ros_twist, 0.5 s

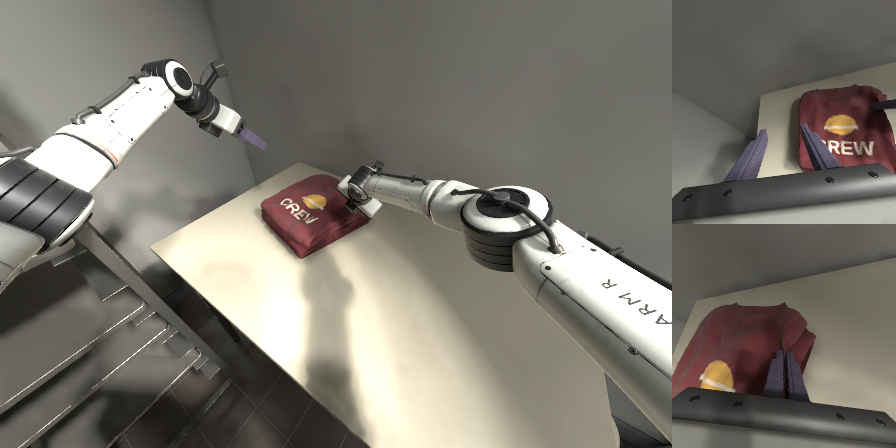R 766 -65 78, 62 0 -79, -53 -73 -42, 4. L 810 246 298, 67 -24 -70, -50 -84 -19, 61. Base. Head 0 42. Camera 153 0 560, 74 0 -67, 0 -100 0

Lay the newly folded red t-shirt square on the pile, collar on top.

right_twist: {linear: {x: -0.021, y: -0.015, z: 0.016}, angular: {x: 0.00, y: 0.00, z: 0.00}}
right_gripper: {position: 0.000}
left_twist: {linear: {x: 0.000, y: 0.000, z: 0.000}, angular: {x: 0.00, y: 0.00, z: 0.00}}
left_gripper: {position: 0.061}
cmd_vel: {linear: {x: 0.000, y: 0.000}, angular: {z: 0.000}}
head: {pan: 0.00, tilt: 0.00}
